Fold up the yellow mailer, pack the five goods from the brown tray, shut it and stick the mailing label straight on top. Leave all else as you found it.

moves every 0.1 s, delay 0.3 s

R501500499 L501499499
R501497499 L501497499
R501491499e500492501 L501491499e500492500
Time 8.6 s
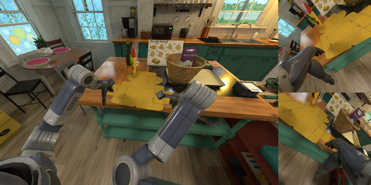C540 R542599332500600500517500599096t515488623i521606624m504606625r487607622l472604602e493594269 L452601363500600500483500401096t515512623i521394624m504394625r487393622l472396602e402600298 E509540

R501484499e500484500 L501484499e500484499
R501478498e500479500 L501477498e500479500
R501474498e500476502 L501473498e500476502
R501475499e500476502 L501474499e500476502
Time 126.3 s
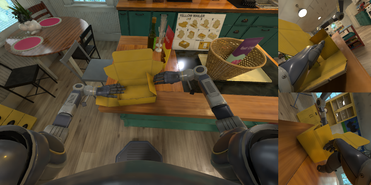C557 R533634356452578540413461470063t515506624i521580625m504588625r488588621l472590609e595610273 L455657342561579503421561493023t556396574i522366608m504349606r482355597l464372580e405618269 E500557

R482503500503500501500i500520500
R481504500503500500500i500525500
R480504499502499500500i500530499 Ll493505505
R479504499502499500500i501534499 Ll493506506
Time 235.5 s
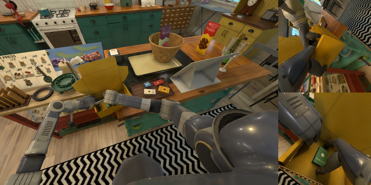C552 R444652351497600506451494587086t515495624i524596626m506596626r490540564l478540559e537612311 L421654344501590545408518466003t510463621i519444624m504445626r487444621l471444610e397619239 E483551

R512471505501494499500e509488511
R520483509501489499500e520494507
R528494513502485499500e531499502
R532501515503482499500e535501499
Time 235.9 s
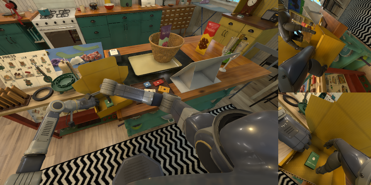C552 R447632352497600507448493585084t515497625i524596626m506596626r490540566l478540559e538606317 L421654344501589545408518466003t510463621i519444624m504445626r487444621l471444610e397619239 E483551

R532502515503482498500
R532502515503482498500
R532502515503482498500
R532503515503482498500
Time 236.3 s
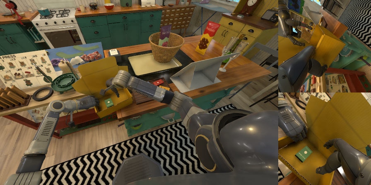C552 R459630359497599510428491569084t515497624i524596626m506596626r490540566l478540559e553606316 L420654344501590545408518466003t510463621i519444624m504445626r487444621l471444610e397619239 E483551

R532503516503482499500
R532502516503481499500e523490499
R532502516503481498500
R532502515503482498500
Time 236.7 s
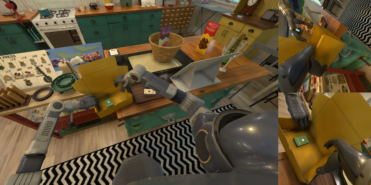C552 R473631366496599513411491545084t515497624i524596626m506596626r490540566l478540559e565606314 L420654344501589545408518466003t510463621i519444624m504445626r487444621l471444610e397619239 E483551

R532502515503482498500
R532502515503482498500
R531502515503482498500
R532502516503482498500
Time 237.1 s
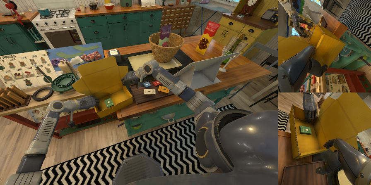C552 R486632372495599516403491522084t515497624i524596626m506596626r490540566l478540559e571603313 L420654344501589545408518466003t510463621i519444624m504445626r487444621l471444610e397619239 E483551

R532502515503481498500
R531503515503481498500
R531502515503482497500e498481513
R532502515504482497500e496479515
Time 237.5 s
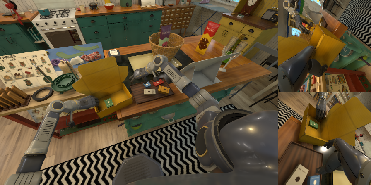C552 R502633380492598519401494490084t515497624i524596626m506596626r490540566l478540559e574599314 L420654344501590545408518466003t510463621i519444624m504445626r487444621l471444610e397619239 E483551

R532502515504482498500e493478515
R524501511502486499500
R511501505501493499500
hold
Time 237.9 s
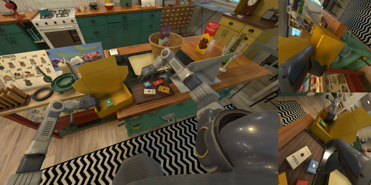C552 R514633386490597521406498466084t515497624i524596626m506596626r490540566l478540559e574593318 L420654344501590545408518466003t510463621i519444624m504445626r487444621l471444610e397619239 E483551

hold
Li501513494r500501500l501502500
hold
R500503499t500505500i500497500m500496500
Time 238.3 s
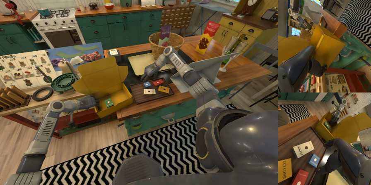C552 R518634389489597521410499457084t515497624i524596626m506596626r490540566l478540559e572589321 L420654344501590545408518466003t510463621i519444624m504445626r487444621l471444610e397619239 E483551

R499514502i500491500
R497526505500501500500t500505500m500495500
R496531507t500505500i500497500m500495500
R497530506i500498500m500495500
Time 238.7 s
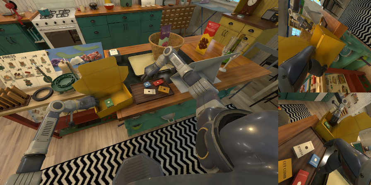C552 R518636389489597521410499457077t515501624i524592626m506593626r490540566l478540559e570590321 L420654344501589545408518466003t511463621i521444624m504445626r487444622l471444610e397619239 E483551

R498525504t500505501i500499500m500498500
R498519503t500502500m500498500
R498516503t500505500m500498500
R499515502t500510499i500497500m500495499r500501498l501500498
